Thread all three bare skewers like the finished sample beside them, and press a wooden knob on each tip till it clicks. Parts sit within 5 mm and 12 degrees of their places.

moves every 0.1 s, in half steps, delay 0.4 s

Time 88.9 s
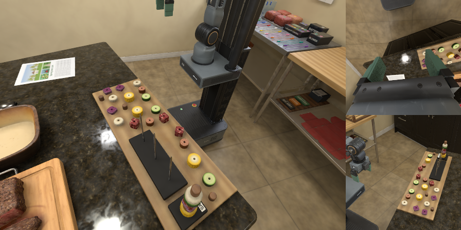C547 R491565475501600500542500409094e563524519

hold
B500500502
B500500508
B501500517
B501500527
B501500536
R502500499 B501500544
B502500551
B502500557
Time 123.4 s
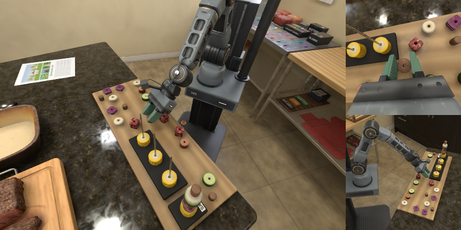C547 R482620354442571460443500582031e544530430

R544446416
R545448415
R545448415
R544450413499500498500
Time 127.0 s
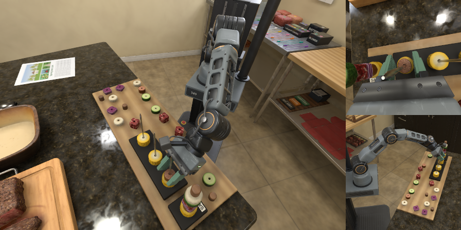C547 R500619298442571460444500583042e546554396

R548496555498502501503
R548496576500506500500
R532496595500512500500
R511498607500518500500
R484500611500522500500
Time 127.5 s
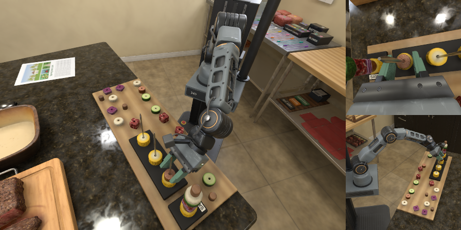C547 R503619301442571460444500583042e548551398

R464502610502524499500
R448502607502526499500
R440502603502526499500
R436502601500526500500
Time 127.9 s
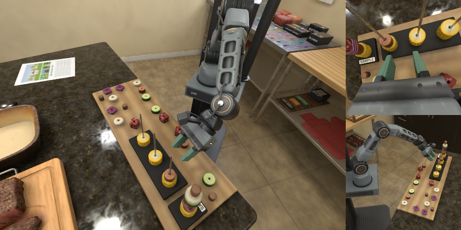C547 R510618322438570465451500587045e552537413

R434502602501526502500
R437502602501526502500
R440502603500526500500
R443502603500526500500
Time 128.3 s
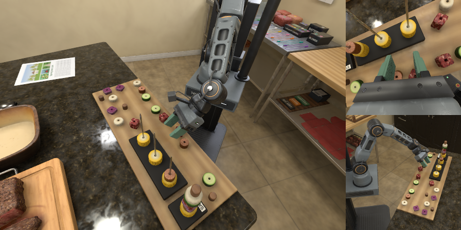C547 R499619344433571477467500595045e550532423

R444502605502526499500
R445504604503526500500
R447504605501526502500
R449502606500526500500
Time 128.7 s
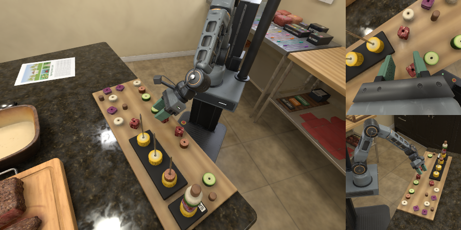C547 R488619362430571487483501598045e548529429

R452502606500524500500
R454502602501520502500
R457502596501516502500
R467502574500512500500
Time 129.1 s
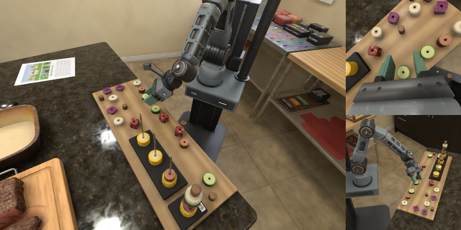C547 R475620387429571502503500600045e546527438

R478502549
R489500522
R496500508
hold
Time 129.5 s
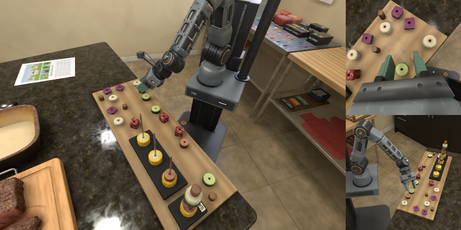C547 R466620407430571511517501599045e546526444

R500500500
R500502500
R499518498
R499538498502500499495
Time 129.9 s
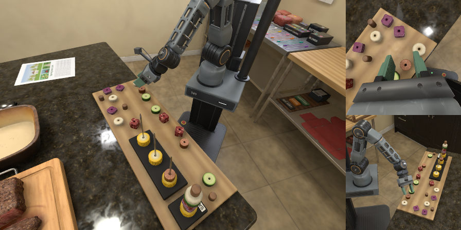C547 R464621412430571512518501598045e546526444

R499546498
R499542498
R502526499
R502510499498500501495
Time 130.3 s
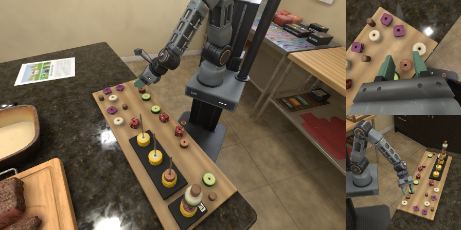C547 R464624412431571513518500598045e543526442

hold
R500500500500500500495
hold
hold
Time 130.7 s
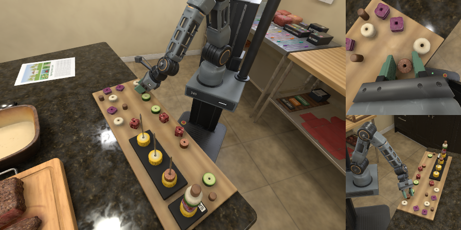C547 R464630412431571513518500598035e539528439

R500500500500500500496
hold
hold
R500486497
R503468491500498500500
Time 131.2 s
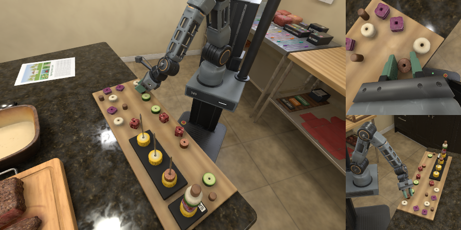C547 R464630412431571513518500598031e539528439

R511450470500492500500
R519440447500488500500
R526438426500482500500
R530442413500476500500
R531448408500474500500
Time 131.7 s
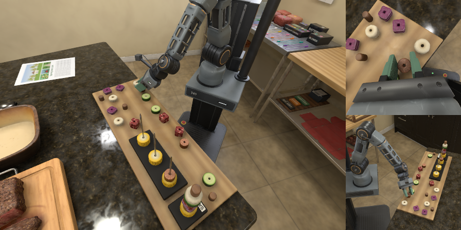C547 R465624409430571511516500599031e543527442

R533454407500474500500
R533458404500474500500
R535460403500474500500
R535462403500474500500
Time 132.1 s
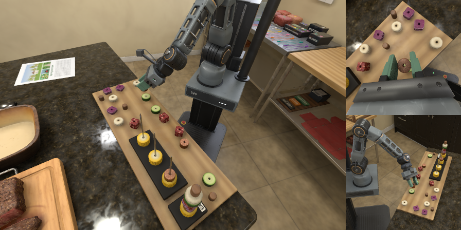C547 R470614394429571502503500600031e548525444

R535464403500474500500
R535466400499474498500
R535466400499474498500
R532466399500474500500
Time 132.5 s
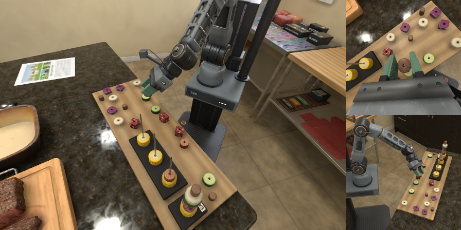C547 R478604372430570488482499598031e551525441

R532464399500474500500
R532466399500474500500
R531466401500474500500
R527468406500478500500
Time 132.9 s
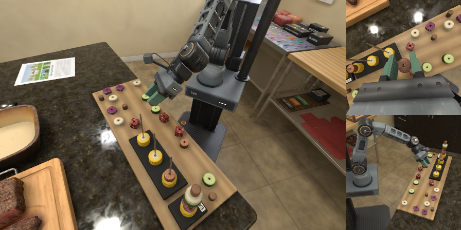C547 R486597351434571475464499593031e550527435

R522470412497482500500
R512478430497488500500
R502486454500494500500
R497494478
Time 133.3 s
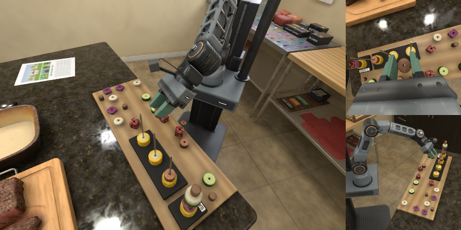C547 R492590330439571464448499586031e549530426

hold
hold
hold
hold
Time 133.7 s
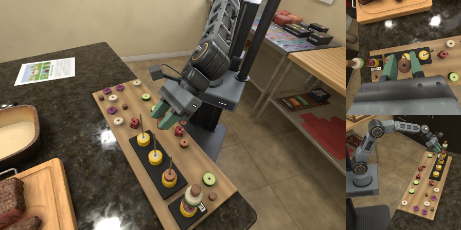C547 R494586320442571461444499583031e548534419

R488500494
R479500488
R474502484
R478504486
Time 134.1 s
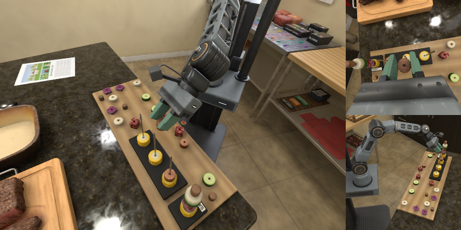C547 R494586320442571461444500583031e548534419

R484504491498498501500
R491508494
R498512497
R502520499
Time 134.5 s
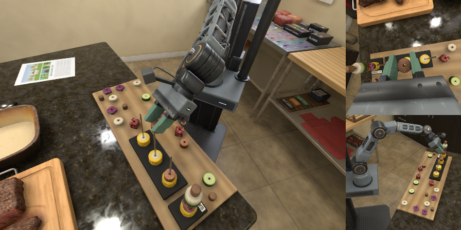C547 R489587317442571461444500583031e546536416

R500534500
R500550500
R499574498
R499592498
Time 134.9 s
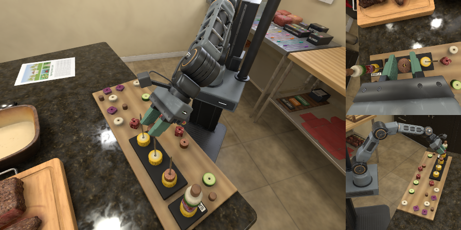C547 R488589316442570460443500582031e545537415

R500598500
R500590500
R500568500
R500546500500500500511
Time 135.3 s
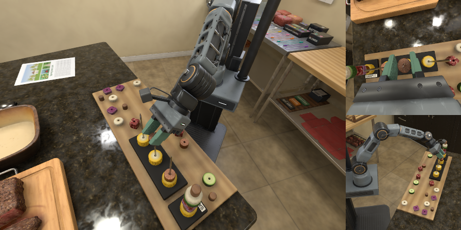C547 R488604316442570460443500582031e544540411

R500522500
hold
hold
hold
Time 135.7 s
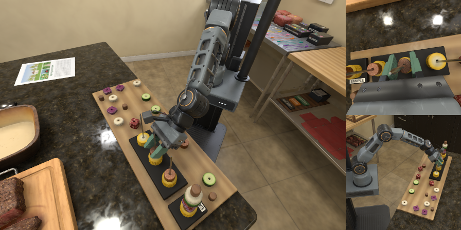C547 R488618316442571460443500582031e542543408

hold
hold
hold
R511498509
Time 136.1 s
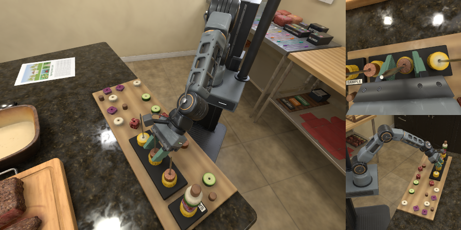C547 R488620316442571460443500582042e542544407

R528498519500504500500
R546498531500512500500
R555498540500520500500
R562500547499528498500
R566502549499532498500
R564506546500530500500
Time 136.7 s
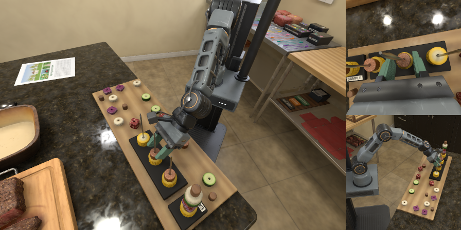C547 R493619320440571462446500584042e545541409

R557508540500528500500
R544506532502522499500
R530506523502514499500
R515504511
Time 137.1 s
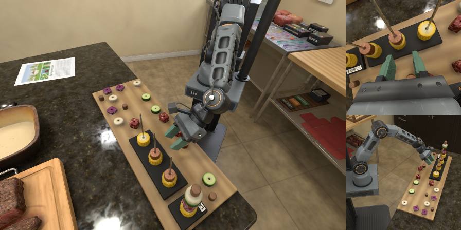C547 R506620329434570474464500593042e552537412

R505502504500502500500
hold
hold
R498520501
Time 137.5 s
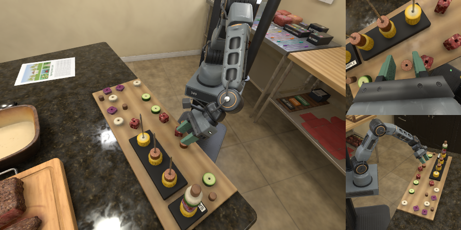C547 R513621335431571482474500597042e555537413

R496540501500500500495
R497548500
R499540498
R500524500
R500510500500500500496
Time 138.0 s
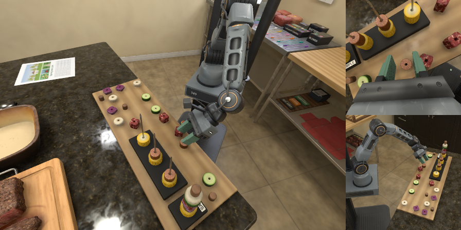C547 R513623335431571482475500597042e555538411

hold
R500500500500500500495
hold
hold
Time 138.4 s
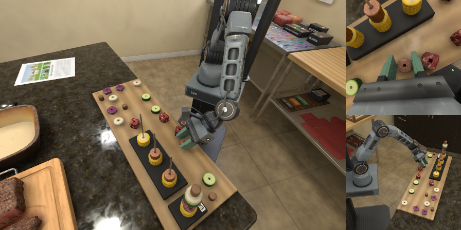C547 R513630335431571482475500597034e554540408

hold
R498480501500500500497
R494458502502498499500
R483432504500492500500
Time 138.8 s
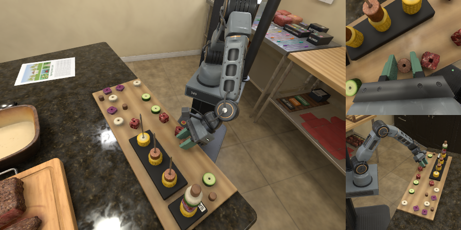C547 R513630335431571482475500597031e554540408

R470418506500486500497
R455410509500480500500
R444410510500478500500
R439418511500478500500
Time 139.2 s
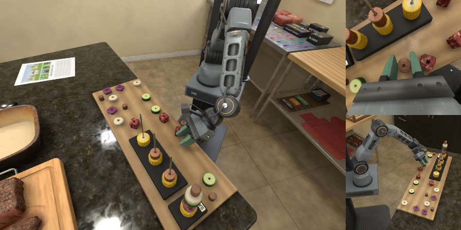C547 R511623335432571481473500596031e554537413

R438424512500478500500
R441434510500480500500
R444440507500482500500
R447448505501484502500
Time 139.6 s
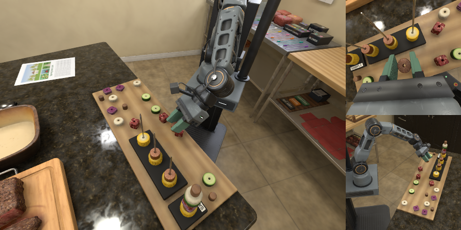C547 R501604336436571471458500591030e552530425

R451452503501488502500
R457464498500492500500
R467478494
R479490495
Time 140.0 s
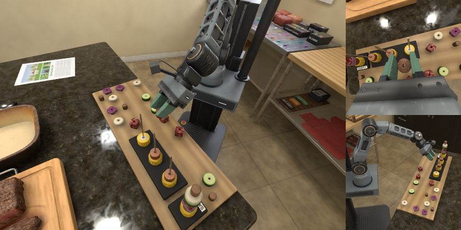C547 R489592338440571462447500585030e549528431

hold
hold
hold
R490502492
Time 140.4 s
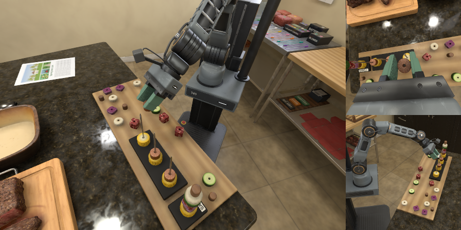C547 R482586337442571460444500583030e547529431

R481502487
R476504483
R478504486
R484506491
R491508494
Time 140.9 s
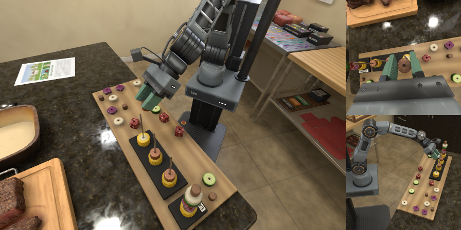C547 R480586336442571460444500583030e546530429

R498512497
R500520500
R500534500
R500550500
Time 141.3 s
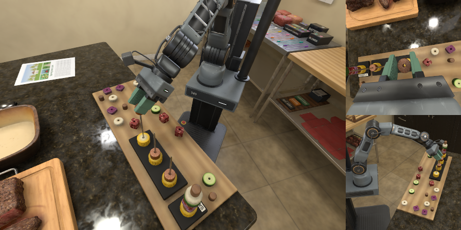C547 R476587334442571460444500583030e544531426

R500574500
R500592500
R499598498
R499592498
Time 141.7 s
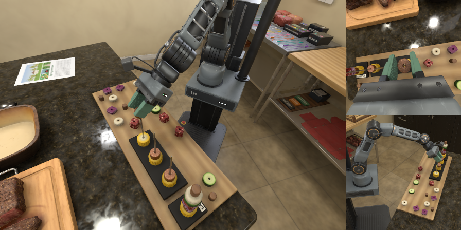C547 R476593333442571460444500583030e543532425

R500570500
R500546500500500500511
R500520500
R500506500
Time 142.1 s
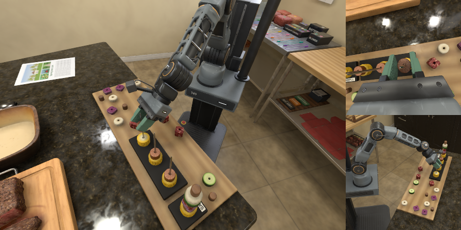C547 R476611333442571460444500583031e540536419

hold
hold
hold
R514492512501500502504
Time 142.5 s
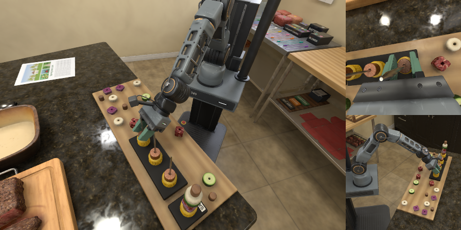C547 R476620333442571460444500583039e538538416

R527484528
R535476551500502500500
R531476569500506500500
R512480587500514500500
